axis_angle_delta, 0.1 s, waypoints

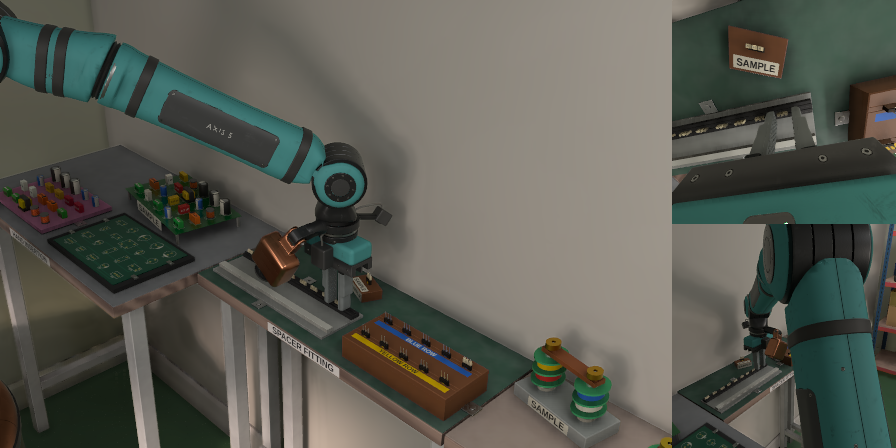R 871 128 26, 0 0 -100, 75 -66 0, 22. Base. Camera 959 -1019 764, -7 88 -46, 100 8 1

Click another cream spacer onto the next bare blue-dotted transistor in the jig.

rotation: -0.46 0.68 -0.57 0.9; gripper: 0.8
base: 0.0 0.0 0.0
